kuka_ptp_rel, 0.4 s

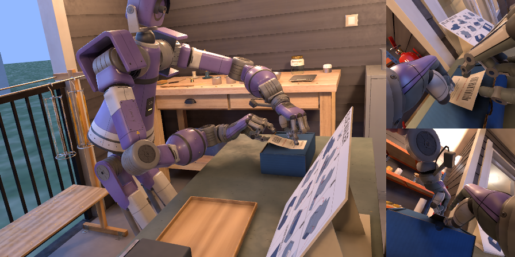R joints 44 23 -69 106 107 75 -79, 508 -26 103, 91 2 -42, 41 -18 89, 12, tips 15 28 125, 15 66 126, 7 43 74, -10 41 66. L joints 89 32 -86 89 49 -26 26, 593 -26 81, 26 -27 -93, -64 67 -37, 0, tips 22 -44 81, 17 -48 124, 6 -44 75, -10 -40 66. Torso joints 468. Base. Camera 763 -1093 468, -43 86 -28, 90 41 -11

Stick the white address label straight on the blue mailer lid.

R: PTP_REL {A1 -0.92, A2 0.27, A3 -0.29, A4 1.22, A5 -0.72, A6 0.60, A7 -0.54}
R: GRIP(12.7)
L: SET_index({index_x 0.1, index_y -2.7, index_z 0.8})
